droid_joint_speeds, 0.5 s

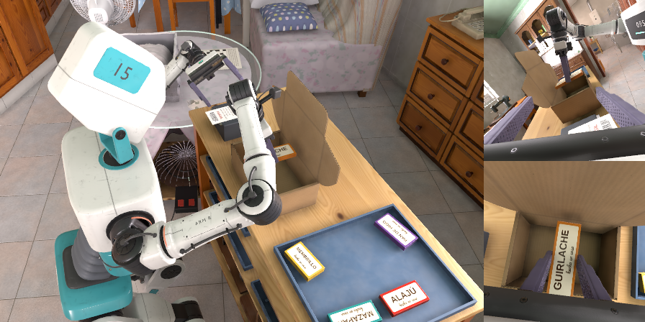R joints 114 16 -81 90 -86 101 75, 489 -30 985, 34 -1 -94, -1 -100 1, 49. L joints 36 51 5 88 -47 90 -76, 456 267 1027, 14 -99 -7, -91 -10 -40, 128. Torso joints 193. Base. Camera 66 -832 1856, 27 65 -71, 92 -38 0

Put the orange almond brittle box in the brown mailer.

[-0.26, -0.17, -0.20, 0.05, -0.25, -0.27, 0.18, 0.69, 0.00, 0.00, 0.00, 0.00, 0.00, 0.00, 0.00, 0.00, 0.000, 0.000, 0.000, 0.000]
